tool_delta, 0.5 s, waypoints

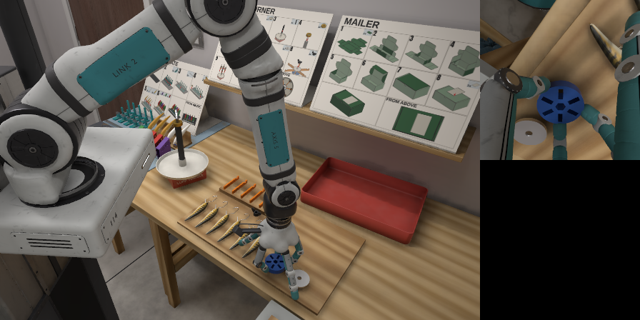R 88 709 571, 0 100 0, 79 0 61, 51, tips 0 -32 146, 102 -33 138, 20 28 146, -20 28 146, -106 -34 135. Base. Camera 1561, 0 56 83, 100 1 0

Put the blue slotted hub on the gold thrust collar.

R558502430500500481485t500515493i495501503m491488495r509488494l506502505 B500500500
